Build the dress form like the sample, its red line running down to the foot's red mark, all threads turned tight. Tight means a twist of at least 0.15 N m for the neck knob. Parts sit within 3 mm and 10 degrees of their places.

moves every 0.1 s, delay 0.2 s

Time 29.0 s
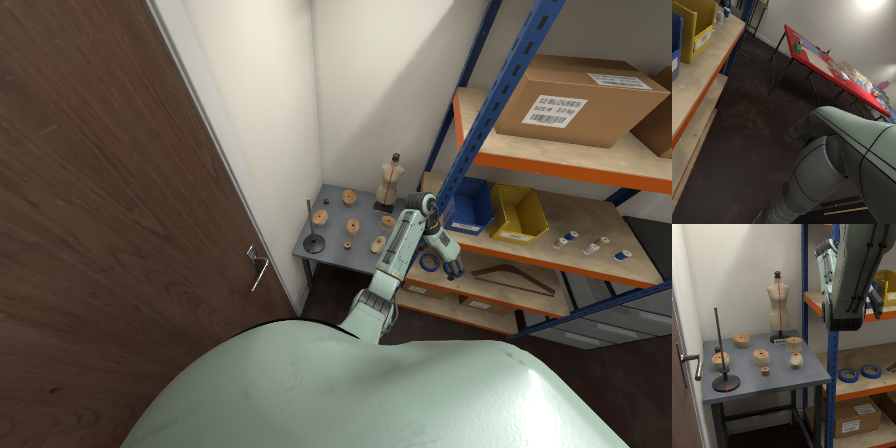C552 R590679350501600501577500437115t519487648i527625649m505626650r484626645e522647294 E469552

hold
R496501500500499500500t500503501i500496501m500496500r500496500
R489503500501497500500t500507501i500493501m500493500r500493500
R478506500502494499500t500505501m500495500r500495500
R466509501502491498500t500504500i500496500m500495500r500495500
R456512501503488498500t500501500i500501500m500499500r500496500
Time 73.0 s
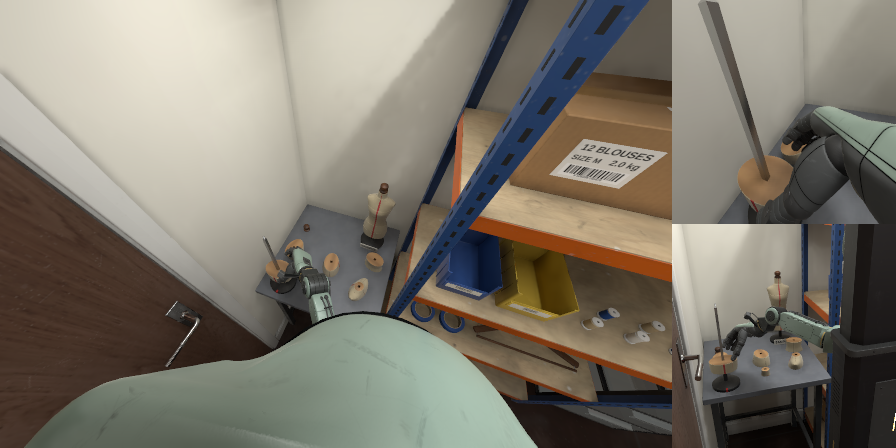C552 R449704356435576510516500599099t519497649i527615650m505616650r484616646e507665237 E521552

R516503509500484494500t500503500i500498500m500499500r500499500
R519504511500481492500t500511501i500493501m500496500
R521504512501479491500t500501500i500499500m500499500
R522504513502478491500t500496500i500502500
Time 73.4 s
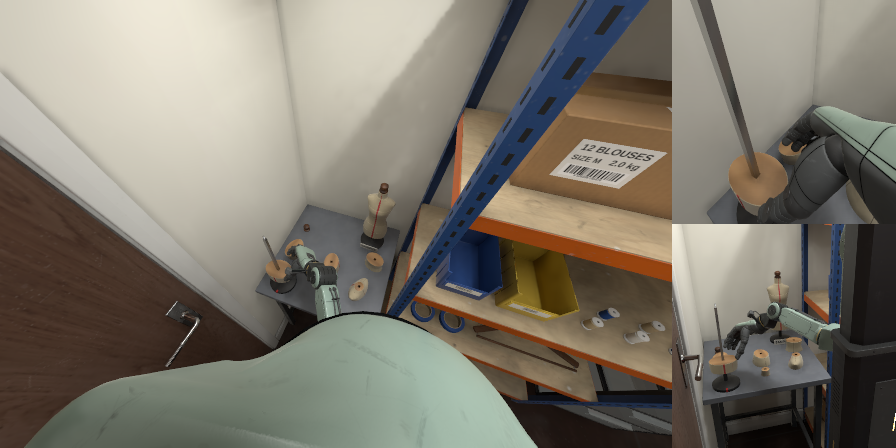C552 R453705359439580500500500600093t519501649i527612650m505614650r484613646e505665243 E521552

R522504512503477491500t500493499
R521504512503477491500
R521504511504478491500
R521504511505478491500
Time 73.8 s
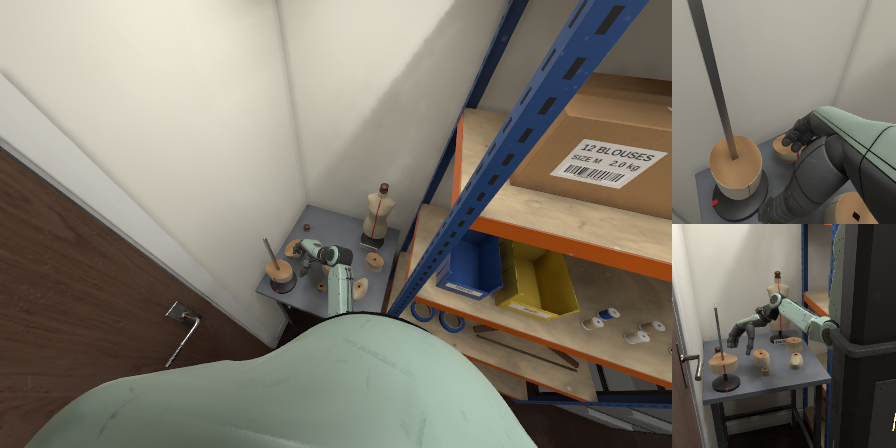C552 R463708363453587485467499594092t519501649i527611650m505612650r484613646e504664259 E521552

R521505511505478492500
R521504511506478492500
R522504510507478493500
R521505510507478494500
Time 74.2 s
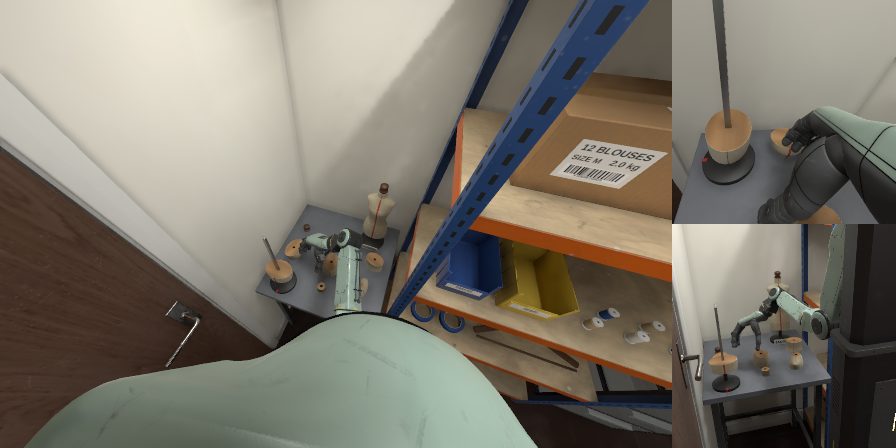C552 R473710368471593478437499577093t519500649i527612650m505612650r484613646e507661274 E521552

R521505509507478494500
R522504509508478495500
R522504509508478496500
R520504509508480496500
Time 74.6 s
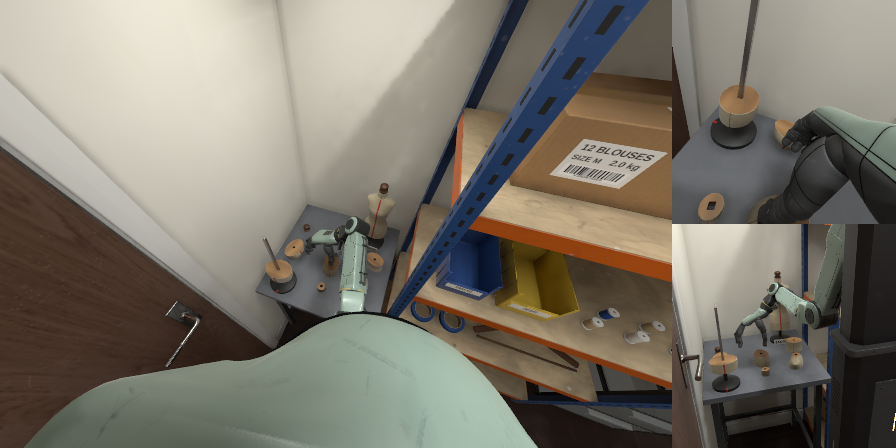C552 R484712372487597481414499552093t519500649i527612650m505612650r484613646e509657286 E521552

R517504507507483497500
R512503505505488498500
R508502503503492498500
hold
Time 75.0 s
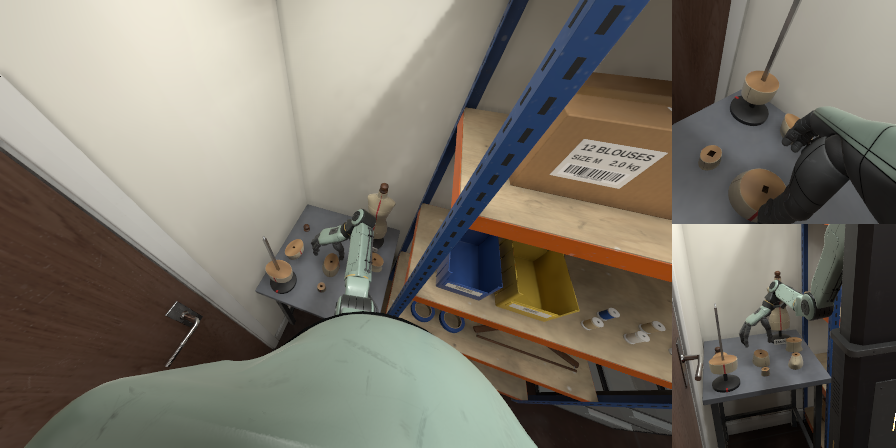C552 R493714376497600491403499523093t519500649i527612650m505612650r484613646e512652295 E521552

R501500500
R500500500500500500500
hold
R500501500
R500506499
R500513499
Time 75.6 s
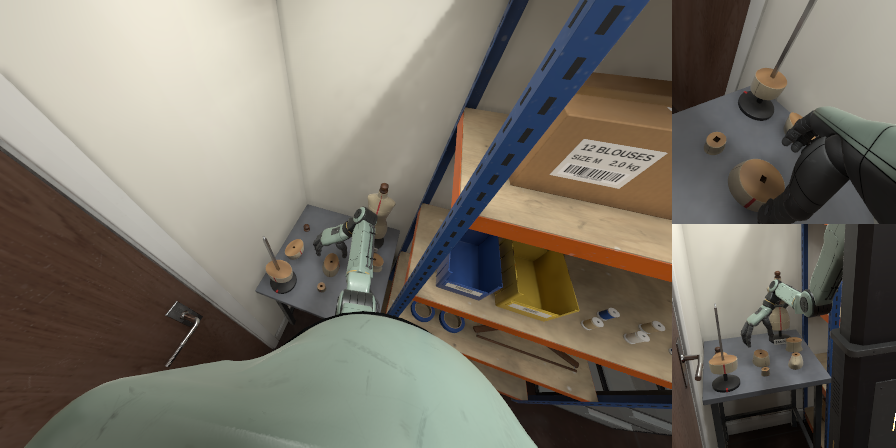C552 R495715377499600493401500516093t519500649i527612650m505612650r484613646e513651297 E521552

R500524498
R500532498
R500534498
R500531498
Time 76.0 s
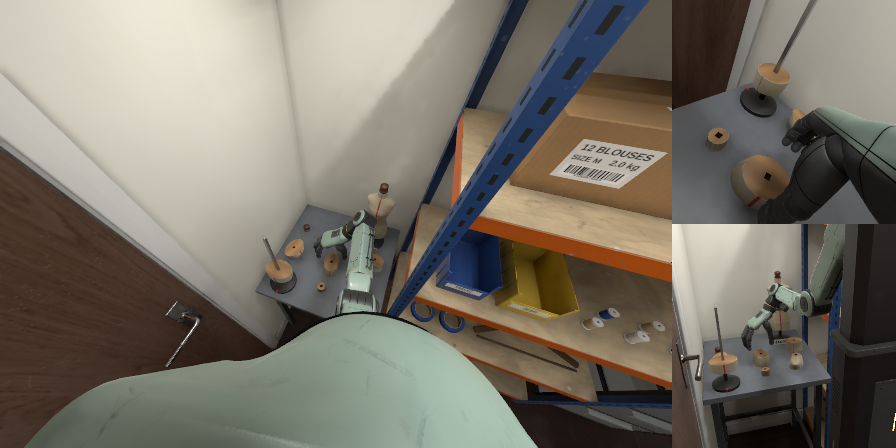C552 R495721377499600493401500516093t519500649i527612650m505612650r484613646e513651297 E521552

R500523498
R500516499
R500509500
R500505500
